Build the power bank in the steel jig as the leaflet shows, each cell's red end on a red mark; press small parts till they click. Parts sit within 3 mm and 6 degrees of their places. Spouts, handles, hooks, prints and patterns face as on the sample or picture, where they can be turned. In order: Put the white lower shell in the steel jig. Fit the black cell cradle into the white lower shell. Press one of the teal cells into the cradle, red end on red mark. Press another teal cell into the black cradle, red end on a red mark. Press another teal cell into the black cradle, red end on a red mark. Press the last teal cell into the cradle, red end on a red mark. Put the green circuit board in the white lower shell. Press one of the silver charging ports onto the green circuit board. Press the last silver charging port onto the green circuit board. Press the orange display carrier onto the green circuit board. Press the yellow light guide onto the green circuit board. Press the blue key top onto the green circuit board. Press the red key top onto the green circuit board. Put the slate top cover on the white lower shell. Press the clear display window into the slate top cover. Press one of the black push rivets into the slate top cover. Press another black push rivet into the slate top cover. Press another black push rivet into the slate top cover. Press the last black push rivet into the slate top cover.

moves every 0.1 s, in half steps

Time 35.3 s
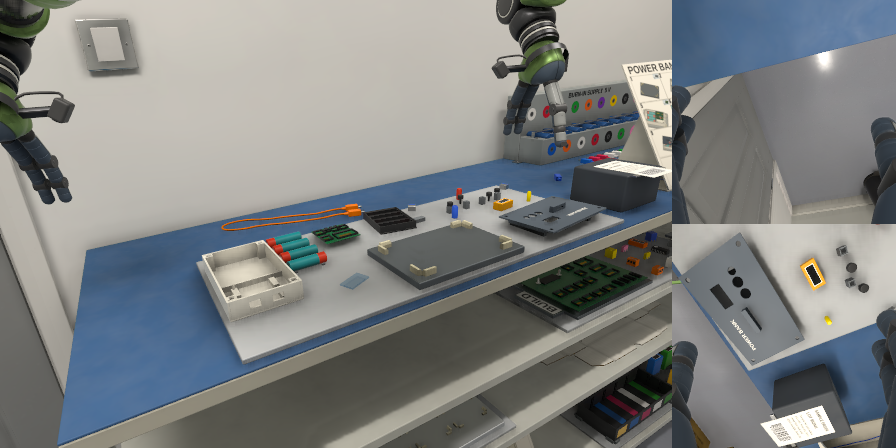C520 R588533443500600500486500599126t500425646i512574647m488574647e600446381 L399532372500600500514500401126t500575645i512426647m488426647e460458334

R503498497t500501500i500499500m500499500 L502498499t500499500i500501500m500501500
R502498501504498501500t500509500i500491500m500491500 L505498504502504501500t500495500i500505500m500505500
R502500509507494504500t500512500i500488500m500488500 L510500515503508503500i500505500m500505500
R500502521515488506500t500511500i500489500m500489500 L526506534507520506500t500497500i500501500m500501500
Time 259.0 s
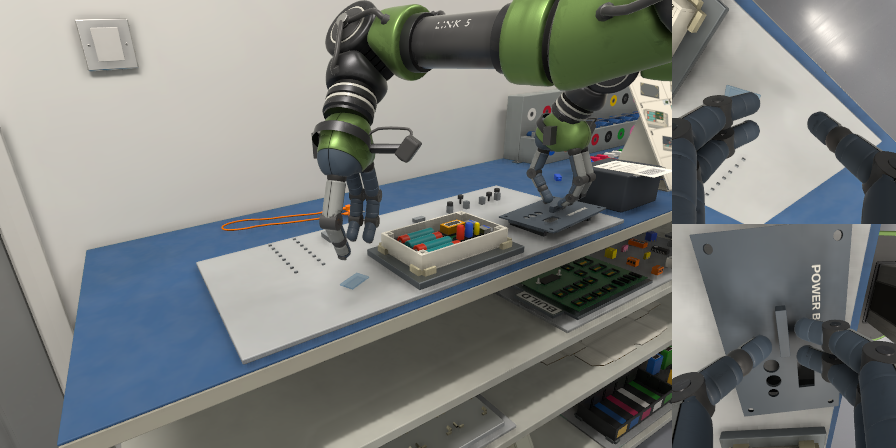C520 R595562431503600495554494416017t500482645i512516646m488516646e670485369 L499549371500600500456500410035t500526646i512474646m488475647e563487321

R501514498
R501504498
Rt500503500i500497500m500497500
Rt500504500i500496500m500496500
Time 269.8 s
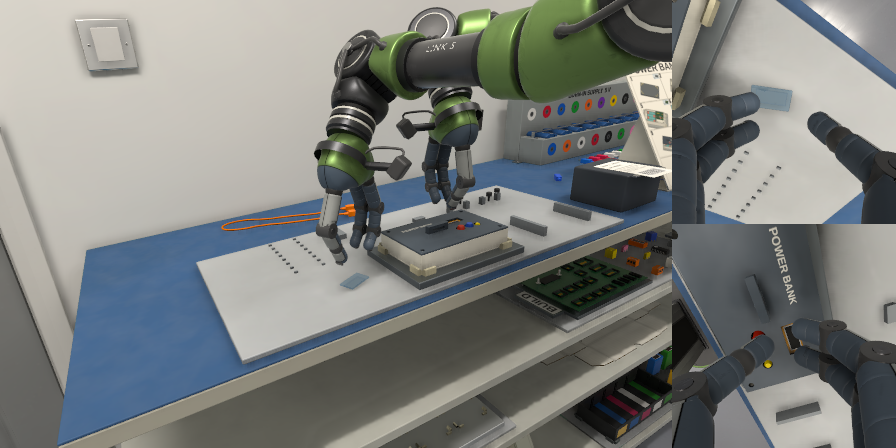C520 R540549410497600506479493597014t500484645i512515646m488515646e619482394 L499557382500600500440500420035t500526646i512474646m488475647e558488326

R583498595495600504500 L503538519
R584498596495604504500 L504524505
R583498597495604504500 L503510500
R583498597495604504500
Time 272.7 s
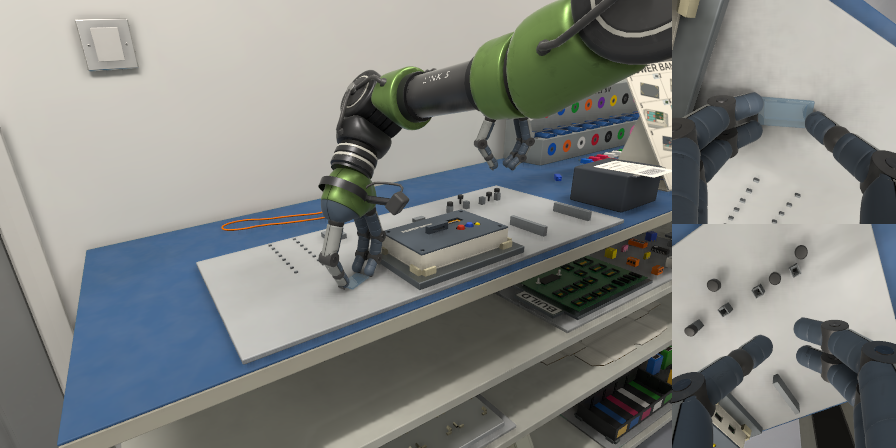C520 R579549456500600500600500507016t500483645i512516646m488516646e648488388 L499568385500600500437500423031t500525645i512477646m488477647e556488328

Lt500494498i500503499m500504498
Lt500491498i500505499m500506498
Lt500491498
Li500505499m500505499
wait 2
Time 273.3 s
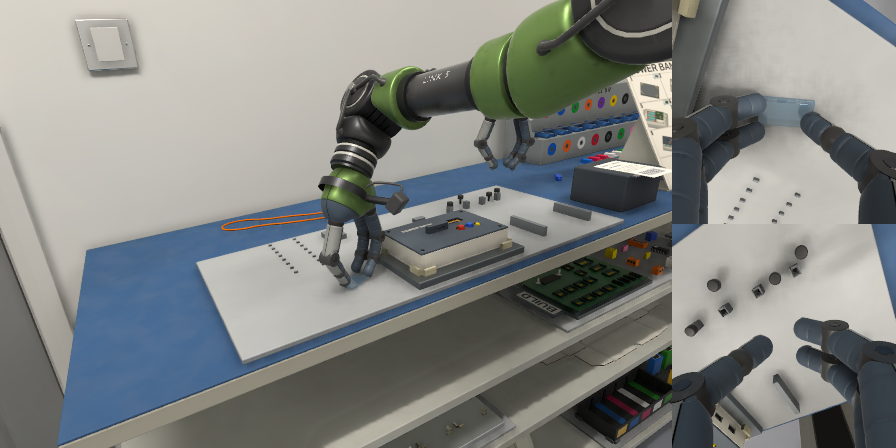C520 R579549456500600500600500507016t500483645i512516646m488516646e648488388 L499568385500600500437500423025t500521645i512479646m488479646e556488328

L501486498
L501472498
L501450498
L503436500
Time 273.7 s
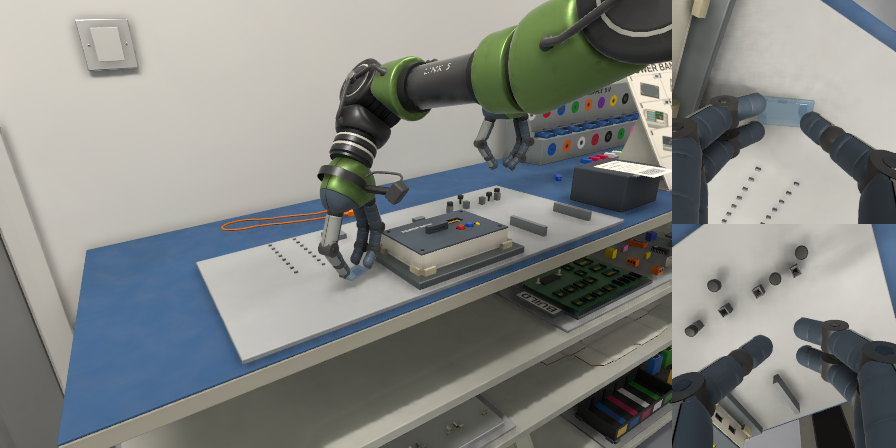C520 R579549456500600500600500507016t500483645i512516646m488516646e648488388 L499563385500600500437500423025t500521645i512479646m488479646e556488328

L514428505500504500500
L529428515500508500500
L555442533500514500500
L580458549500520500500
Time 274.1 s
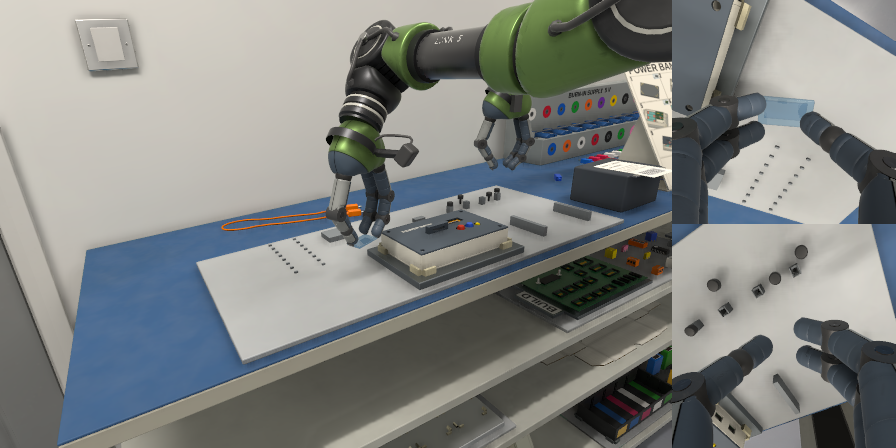C520 R579549456500600500600500507016t500483645i512516646m488516646e648488388 L504552388500600500433500426025t500521645i512479646m488479646e557488325

L600476563500526500500
L611484568498530499500
L616488571500530500500
L618490573501530498500
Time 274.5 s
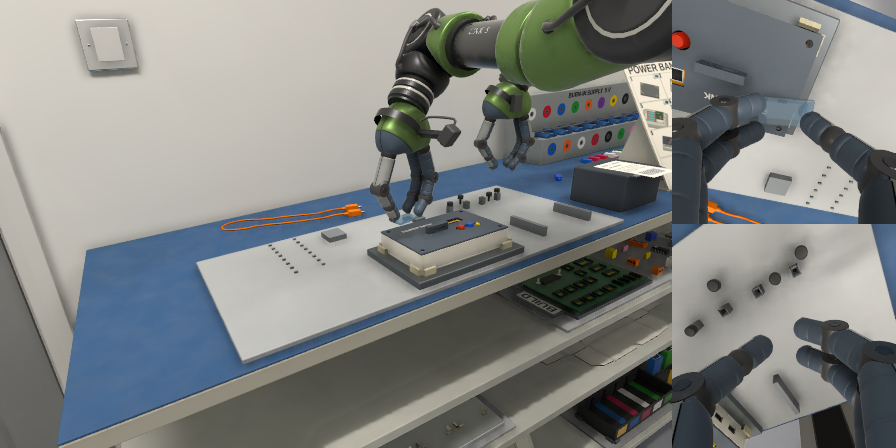C520 R579549456500600500600500507016t500483645i512516646m488516646e648488388 L522549399499600500422499438025t500521645i512479646m488479646e555488326

L616494571501530498500
L610500570500530497500
L592512557500524497500
L569524544501518498500
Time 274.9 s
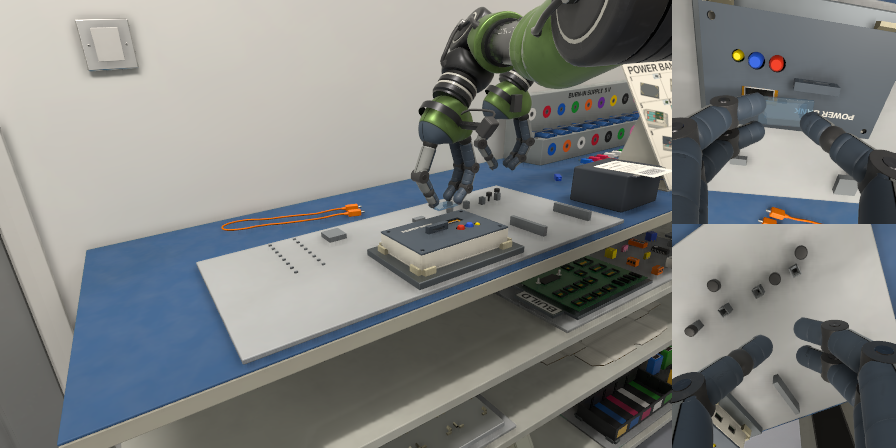C520 R579549456500600500600500507016t500483645i512516646m488516646e648488388 L539550410499600499413499451025t500521645i512479646m488479646e553488332

L543532525501512498500
L522532510
L509522501
hold
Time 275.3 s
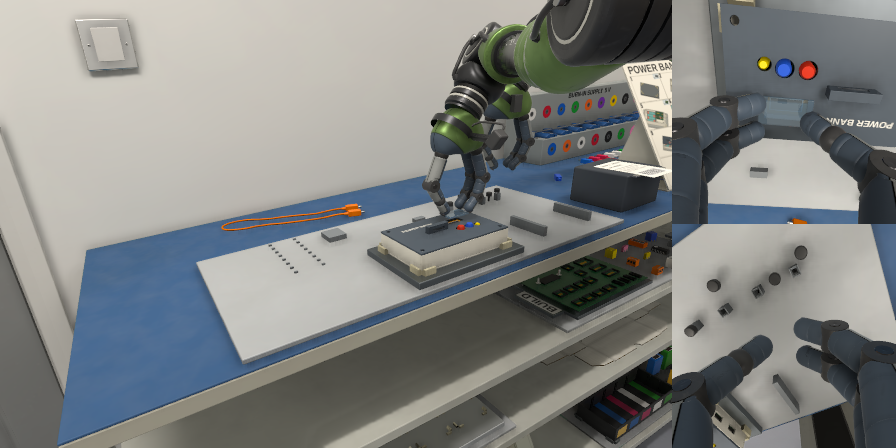C520 R579549456500600500600500507016t500483645i512516646m488516646e648488388 L543554412500600500411499454025t500521645i512479646m488479646e553488335

hold
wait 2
L498502499
L496504499500498500500
L496506499
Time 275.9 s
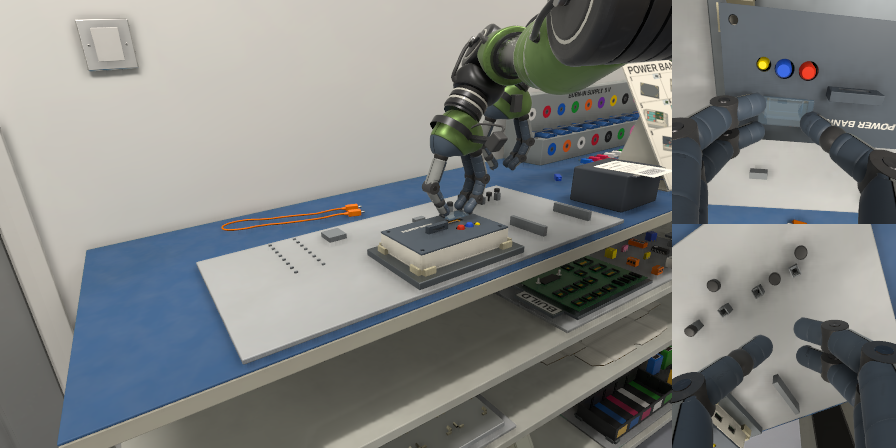C520 R579549456500600500600500507016t500483645i512516646m488516646e648488388 L543555412500600500411500454025t500521645i512479646m488479646e553488335

L498508499
L498508499
L501508498
hold
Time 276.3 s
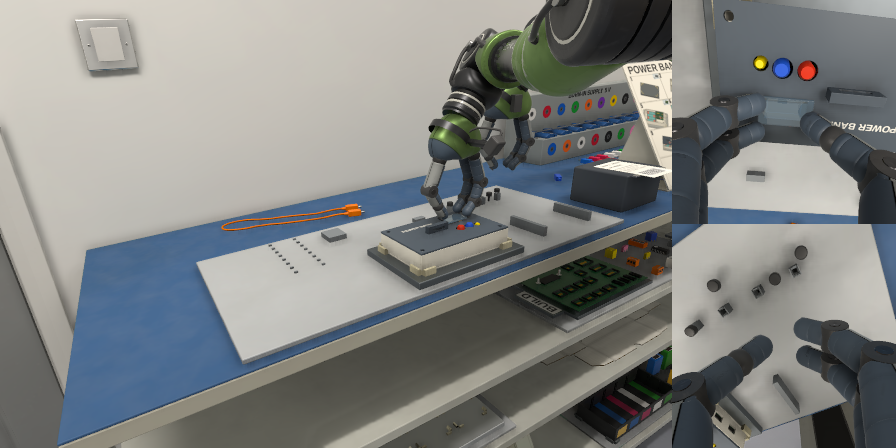C520 R579549456500600500600500507016t500483645i512516646m488516646e648488388 L542556413500600500412500453025t500521645i512479646m488479646e553488336

L501502498
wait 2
L500506497
L500512497
L501518496
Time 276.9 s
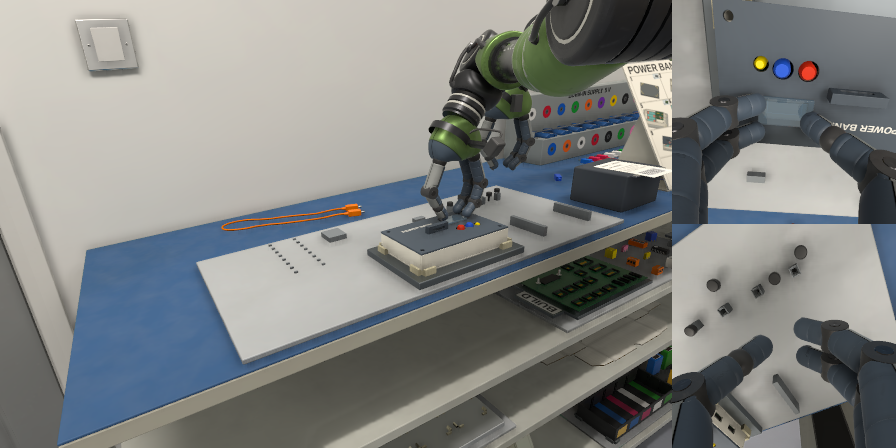C520 R579549456500600500600500507016t500483645i512516646m488516646e648488388 L542557413500600500412500453025t500521645i512479646m488479646e553488336

L501522496
L501528496500500500500
L501532496
L499532494
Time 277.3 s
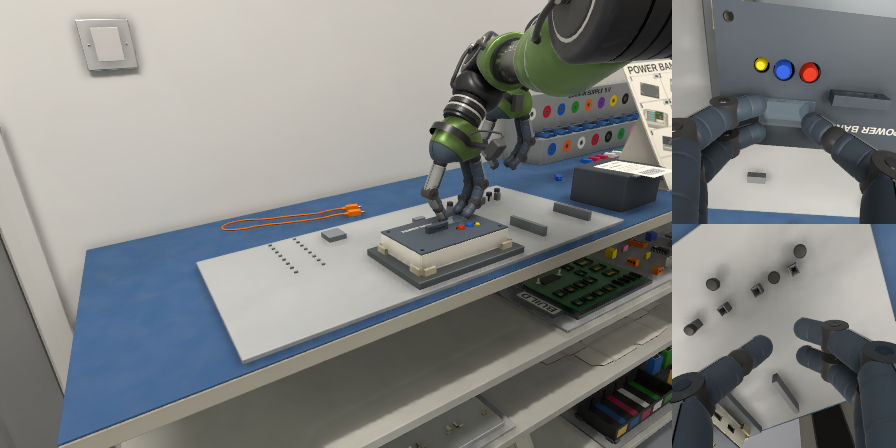C520 R579549456500600500600500507016t500483645i512516646m488516646e647488388 L543557413500600501412500453025t500522644i512479645m488479645e553488336

L499530494
hold
hold
R495500504501490498500 L499522494
R492502504503476500500 L498514496
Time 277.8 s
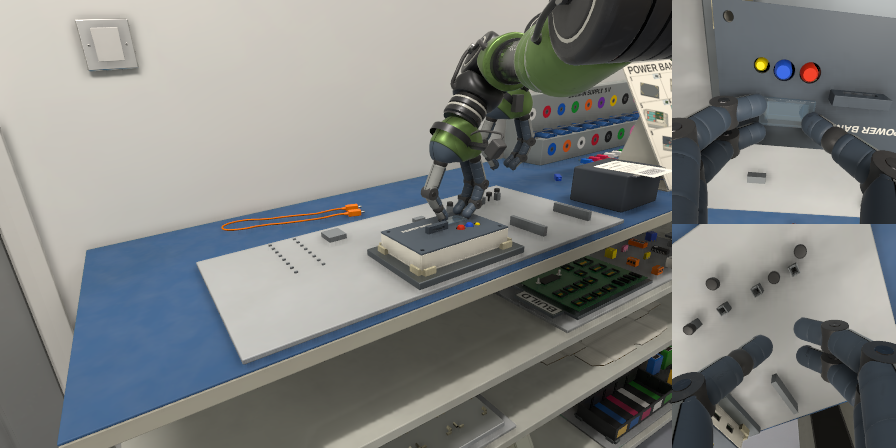C520 R579549456500600501600500510016t500483645i512516646m488516646e647488388 L543557413499600501412500453025t500522644i512479645m488479645e553488336

R484504506507452497500 L498506496
R480504508511430495500 L500498497i500504500
R473504510515414493500 L500498497t500496499i500503500m500503500
R473506510514404490500 Lt500500501i500500501m500500501
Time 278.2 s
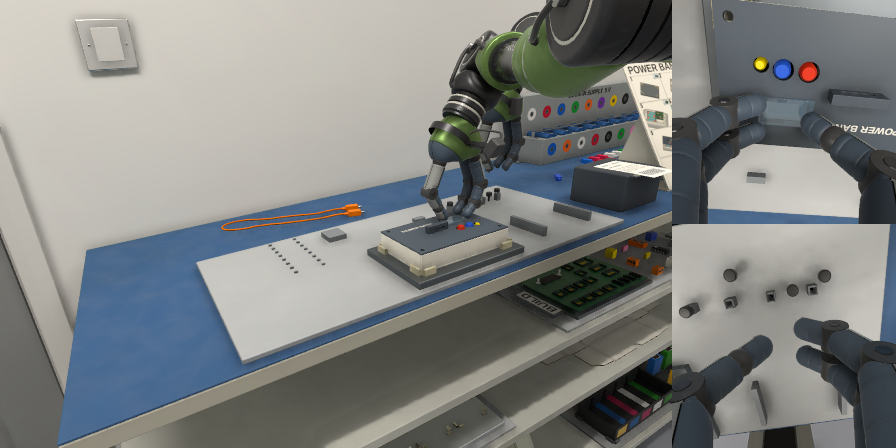C520 R576550458501600507589495546016t500483645i512516646m488516646e644488393 L542557413500600500412500453025t500521644i512479646m488479646e553489336

R471506509515400489500 Lt500503501i500498501m500498501
R473506508515400486500 L500496497t500504501
R473506508514400483500 L500486497502500501500t500504501i500497501m500497501
R473508508514400480500 L498470496m500498500
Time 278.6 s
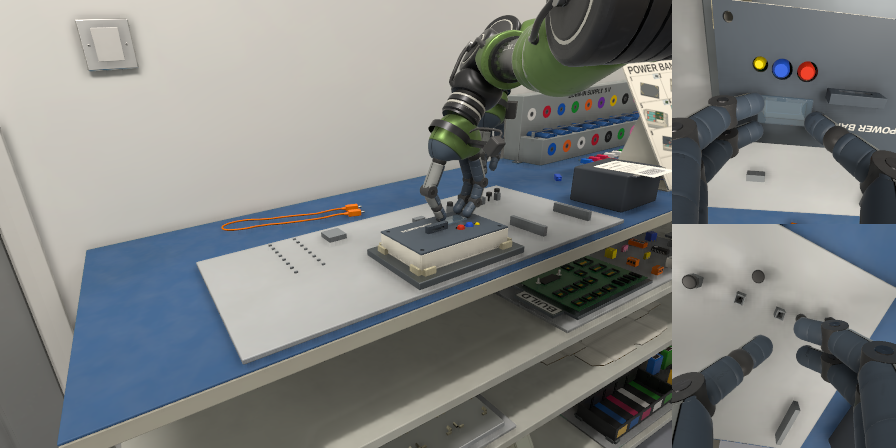C520 R571551460503599517549484586016t500483645i512516646m488516646e636486400 L542556413500600500412500453030t500524646i512477647m488477647e553488335

R471514509512400479500 L487452484504494501500t500501500i500499500
R471524509512400476500 L472442466504486501500
R471536509511402474500 L448450439504474501500
R473542508512402469500 L425464418504464501500
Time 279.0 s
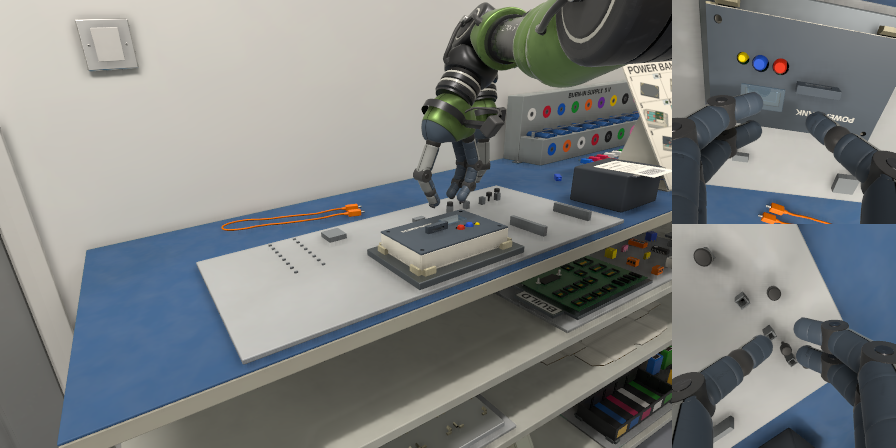C520 R567556462504597526493475596016t500483645i512516646m488516646e627482406 L537548407499600503416501446031t500525646i512476647m488476647e553488330

R474536506512406469500 L411480404503458500500
R475524507511412471500 L404490396502454501500
R481512506507430476500 L404494394499454502500
R488504504505450482500 L404494394499454502500
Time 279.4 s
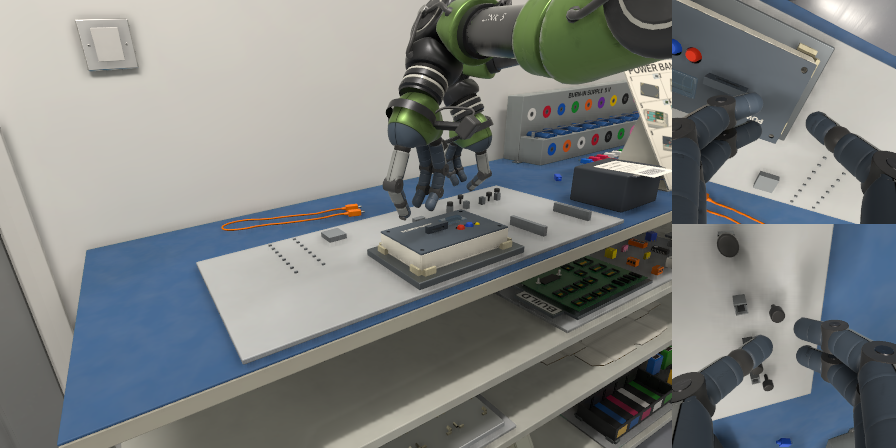C520 R562560464505594533446475580016t500483645i512516646m488516646e617478409 L521546390499600504432502426031t500525646i512476647m488476647e556487319

R494500501504472488500 L404494394499454502500
L404494394497452500500
R500500500501496498500 L404496394497452500500
L401494394496452499500
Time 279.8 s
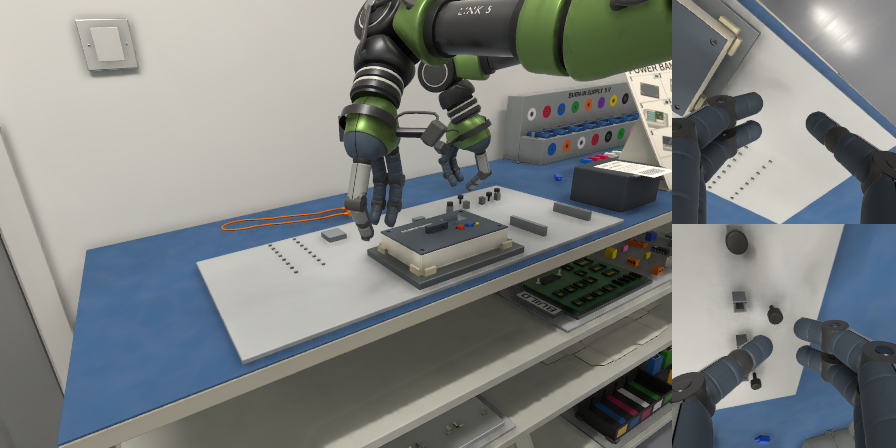C520 R562560464506594535438476575016t500483645i512516646m488516646e615477410 L505545373499600503454502411031t500525646i512476647m488476647e563487317

L401494394496454499500
L401494394496454499500
L401496394497454500500
L401496394497452500500
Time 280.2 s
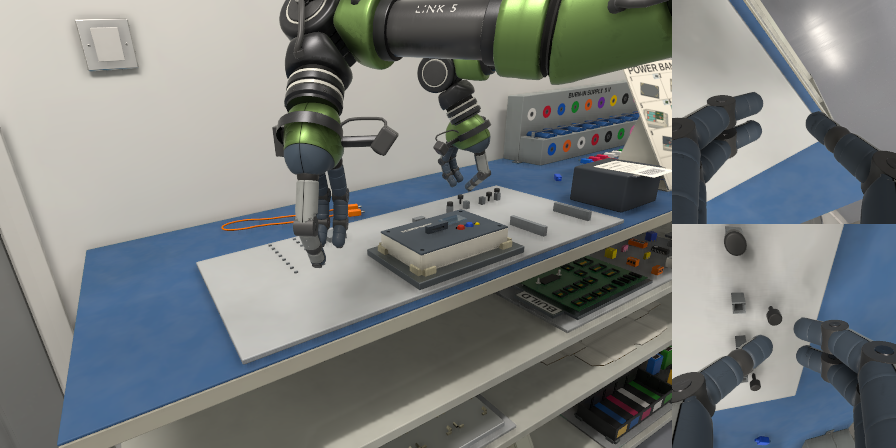C520 R562560464505594535439476575016t500483645i512516646m488516646e614477410 L489544356500600501479501402031t500525646i512476647m488476647e565487324

L399494393497452500500
L401494394497454500500
L402494395497454500500
L408494401497458500500
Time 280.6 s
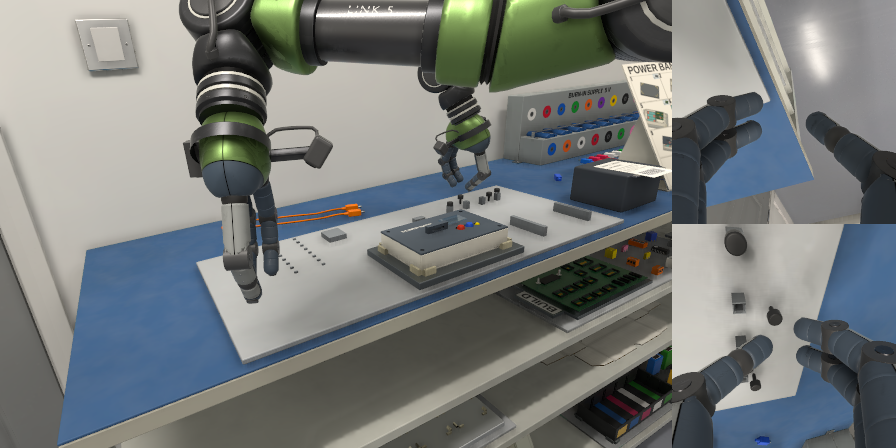C520 R562560464506594535439476575016t500483645i512516646m488516646e615477410 L473543339500600501505501400031t500525646i512476647m488476647e556488331

L427494420499466502500
L448494442499476502500
L471496468499486502500
hold
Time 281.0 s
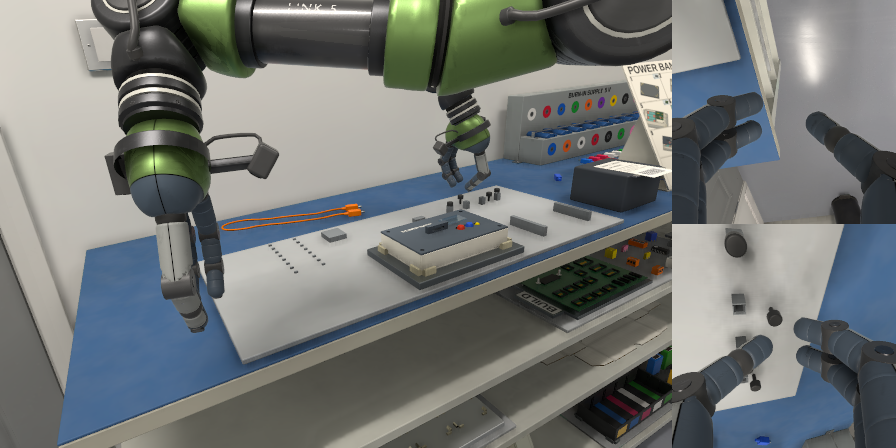C520 R562560464506594535439476575016t500483645i512516646m488516646e615477410 L464543330500600501518501402031t500525646i512476647m488476647e547488333

hold
L501498498
L501498498500500500500
hold
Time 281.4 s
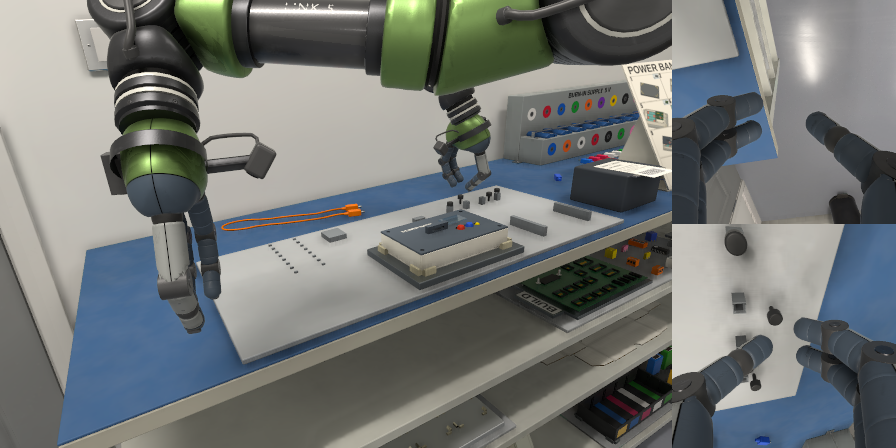C520 R562560464506594535439476575016t500483645i512516646m488516646e615477410 L464543330500600500519500402031t500525646i512476647m488476647e546488333

R503502500
R504510501502498501500
R504518501
R506526499
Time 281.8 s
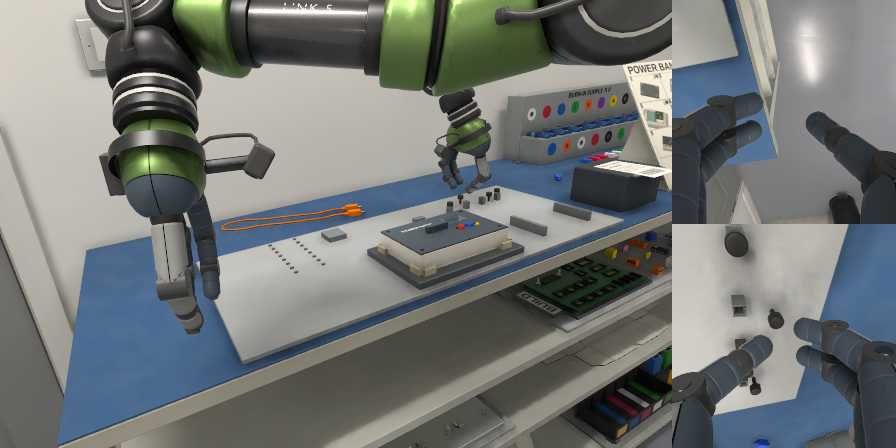C520 R562562464505593535438475574016t500483645i512516646m488516646e614477410 L463543329500600500519500402031t500525646i512476647m488476647e546488333

R506526499500498500500
R503526500
R503520500
hold
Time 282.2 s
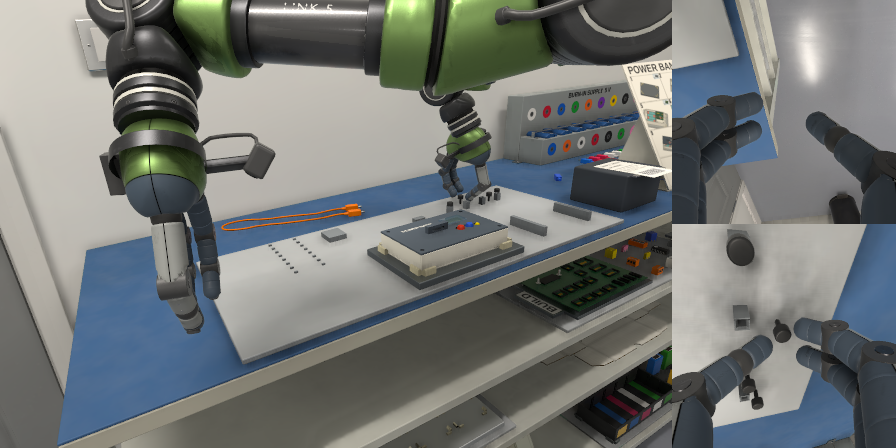C520 R562566464505593535437476574016t500483645i512516646m488516646e613476411 L463543329500600500519500402031t500525646i512476647m488476647e546488333

hold
hold
Rt500503500i500496500m500496500
hold
Rt500503500m500496500
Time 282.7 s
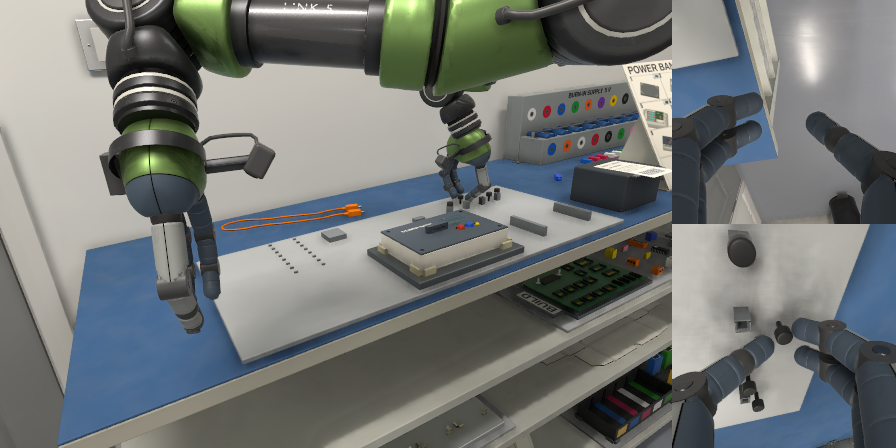C520 R562566464505593535437475574012t500485645i512513646m488514646e613475411 L463543329500600500519500402031t500525646i512476647m488476647e546488333

Rt500503500i500496500m500496500
Rt500503500i500496500m500496500
Rt500504500i500496500m500496500
Rt500498500i500501500m500495500
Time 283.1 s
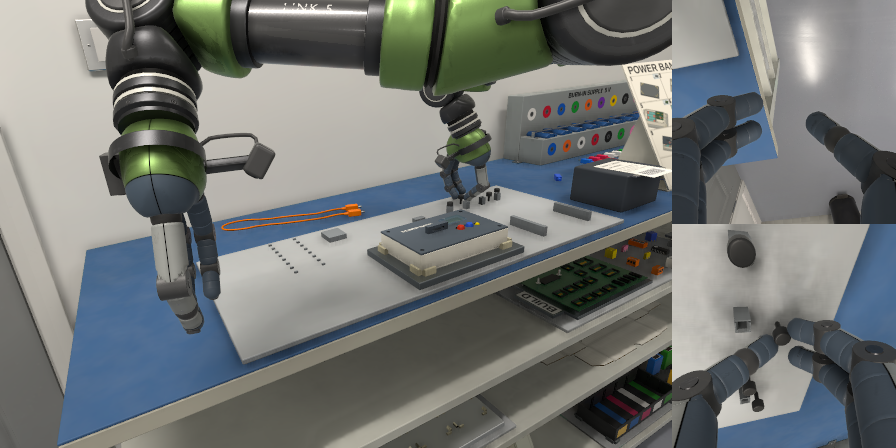C520 R562566464505593535437475574006t500487645i512511647m488509646e613475411 L463543329500600500519500402031t500525646i512476647m488476647e546488333

Rm500495500
Rt500501500i500498499m500500499
Rt500505499i500495499m500499499
Rt500509497i500493498m500498498
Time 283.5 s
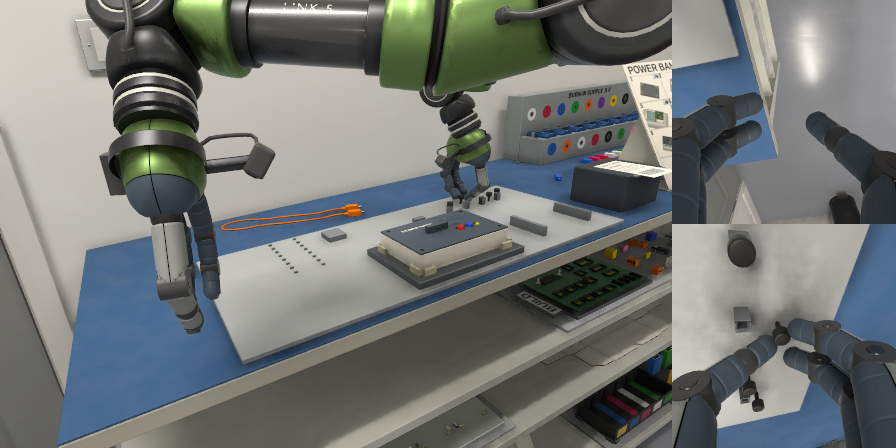C520 R562566464505593535437475574005t500487645i512511647m488506646e613475411 L463543329500600500519500402031t500525646i512476647m488476647e546488333

Rt500509496i500492497m500496498
Rt500507497
Ri500491497
hold
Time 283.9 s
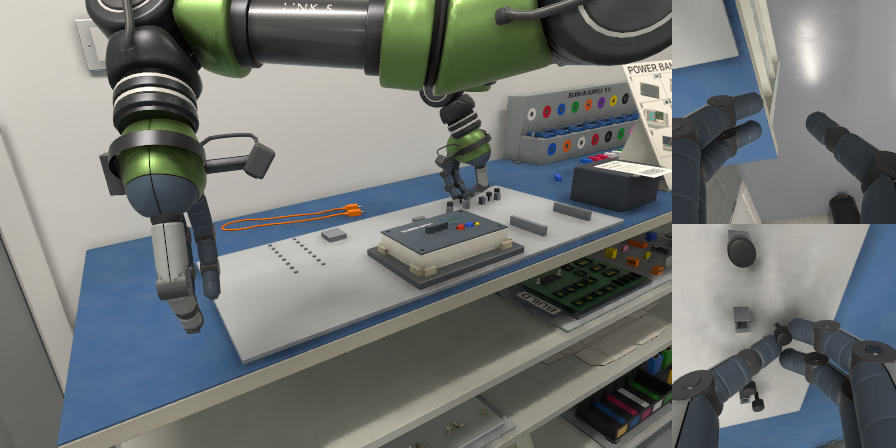C520 R562566464505593535437475574000t500490644i512511647m488503644e613475411 L463543329500600500519500402031t500525646i512476647m488476647e546488333

hold
R501484498500500503500
R500468493502496504500
R496448475503482507500
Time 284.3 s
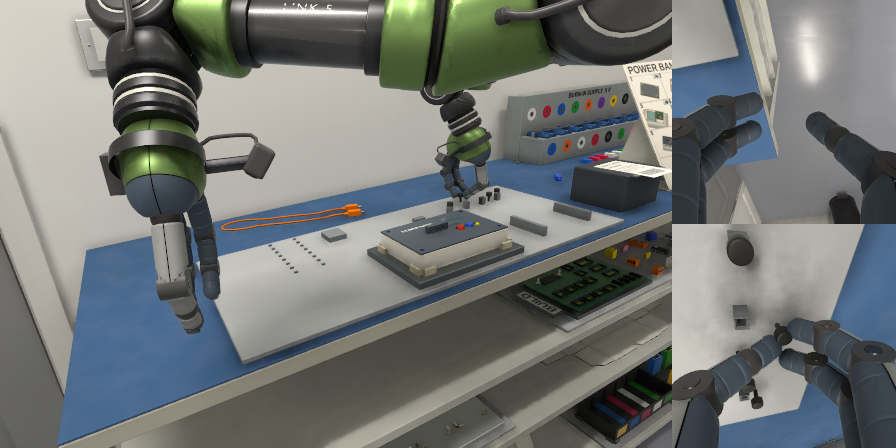C520 R562565464504593535438475574000t500490644i512511647m488503644e614476410 L463543330500600500519500402031t500525646i512476647m488476647e546488333

R490436452501466508500
R482432421499442509500
R476436395498424506500
R469454376498410503500t500505499i500490496
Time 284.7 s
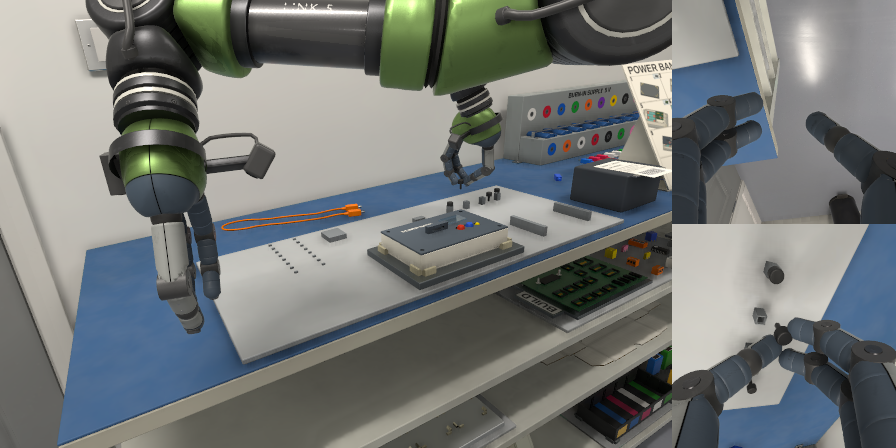C520 R559554454490593535421471555000t500490644i512511647m488503644e623483400 L464543329500600500519500402031t500525646i512476647m488476647e546488333

R464472370499404502500
R463494372499404502500
R466508378500410500500
R473514403500428500500
